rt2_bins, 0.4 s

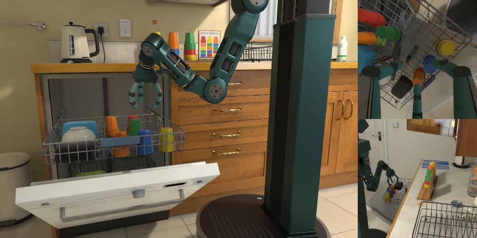R 467 -71 752, 10 -20 -98, -27 94 -22, 69, tips 0 -43 152, 37 21 152, -37 21 152. Base. Camera 440 983 890, -10 -98 -19, -99 11 -1

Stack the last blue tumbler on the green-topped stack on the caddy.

0 124 155 85 138 140 121 136 128 128 128 128 128 128 128 128 128 128 128 128
